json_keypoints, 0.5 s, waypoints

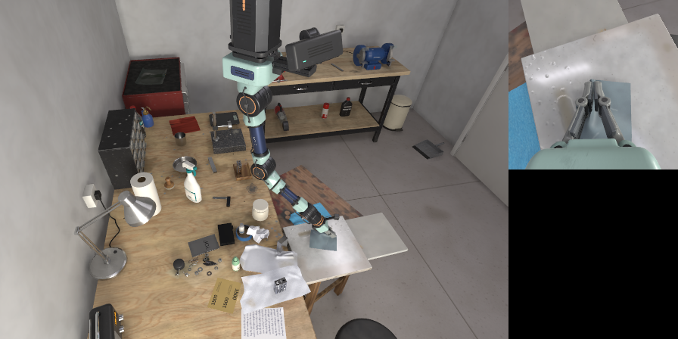R 445 74 -6, 58 31 -76, 47 -89 0, 1. Base. Camera 567 -968 1334, -37 64 -68, 86 51 1
{"arm": {"points": [375.3, 37.2, 85.3, 439.6, 83.3, -5.5, 449.6, 64.4, -5.6]}, "base": [0.0, 0.0, 0.000]}

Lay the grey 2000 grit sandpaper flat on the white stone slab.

{"arm": {"points": [375.0, 38.0, 67.4, 439.6, 83.4, -23.6, 449.6, 64.3, -23.5]}, "base": [0.5, 0.0, 0.001]}
